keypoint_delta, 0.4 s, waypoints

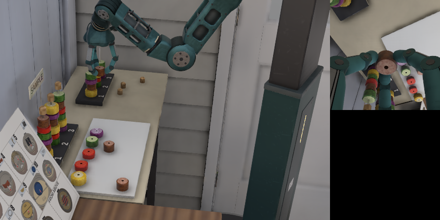R -177 703 1526, 0 100 0, 50 0 -87, 28, tips 0 -21 153, 20 11 152, -19 11 152. Base. Camera 894, 3 48 87, 100 -6 0

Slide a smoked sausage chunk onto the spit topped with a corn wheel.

R473475644510499488489500510t500505498i493496497m507497497 B500500500
